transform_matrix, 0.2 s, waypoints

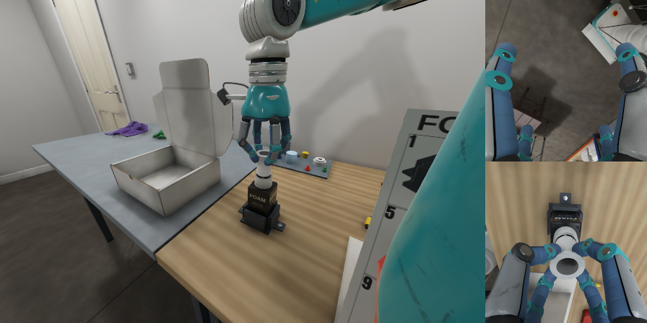R 314 -304 165, 0 -3 -100, -50 -87 3, 24, tips 0 -17 123, 18 0 123, 0 20 123, -18 0 123. L 358 327 378, 0 0 -100, 0 -100 0, 126, tips 0 73 123, 73 0 123, 0 -73 123, -73 0 123. Base. Head -46 26. Camera 141 -66 292, 63 -65 -43, -72 -70 0
right matrix: 0.867 -0.499 -0.001 0.314 -0.499 -0.866 -0.032 -0.304 0.015 0.029 -0.999 0.165; gripper: 0.024; thumb: 0.000 -0.017 0.123; index: 0.018 0.000 0.123; middle: 0.000 0.020 0.123; ring: -0.018 0.000 0.123
left matrix: 1.000 -0.001 -0.002 0.358 -0.001 -1.000 -0.002 0.327 -0.002 0.002 -1.000 0.378; gripper: 0.126; thumb: 0.000 0.073 0.123; index: 0.073 0.000 0.123; middle: 0.000 -0.073 0.123; ring: -0.073 0.000 0.123
base: 0.000 0.000 0.000
head: -0.798 0.447

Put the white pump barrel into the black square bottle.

right matrix: 0.867 -0.499 0.000 0.314 -0.499 -0.866 -0.032 -0.304 0.016 0.028 -0.999 0.157; gripper: 0.009; thumb: 0.000 -0.009 0.119; index: 0.006 0.000 0.117; middle: 0.000 0.006 0.116; ring: -0.006 0.000 0.117
left matrix: 1.000 -0.001 -0.001 0.358 -0.001 -1.000 -0.002 0.327 -0.001 0.002 -1.000 0.378
